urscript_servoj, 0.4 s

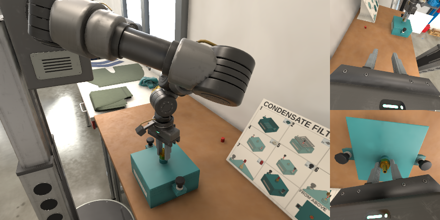R joints 73 43 -114 130 -70 -32 153, 317 -274 948, 0 0 -100, -36 93 0, 28. L joints 80 60 -104 100 -29 36 48, 488 240 1100, -2 -85 -53, -100 1 1, 40. Torso joints 920. Base. Camera 80 -813 1454, 36 80 -48, 91 -41 0
servoj([1.2770, 0.7438, -1.9844, 2.2682, -1.2180, -0.5546, 2.6761]) # right
rq_move(191) # right
servoj([1.3882, 1.0540, -1.8098, 1.7424, -0.5069, 0.6255, 0.8399]) # left
rq_move(162) # left
set_torso([0.920])
set_base([0.000, 0.000, 0.0000])

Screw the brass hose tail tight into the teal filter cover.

servoj([1.2729, 0.7449, -1.9848, 2.2686, -1.2163, -0.5596, 2.7040]) # right
rq_move(158) # right
set_base([0.000, 0.000, 0.0001])
